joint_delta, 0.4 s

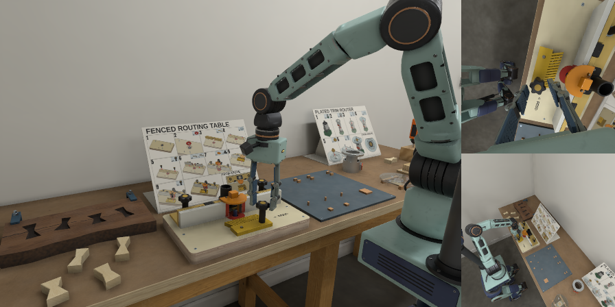R joints -92 29 -65 116 32 55 71, 351 261 105, 0 1 -100, 87 48 1, 48. Torso joints 285. Base. Camera -291 760 474, 82 -50 -28, -51 -86 2

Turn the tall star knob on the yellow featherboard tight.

R499499500501501499499460 B500500500
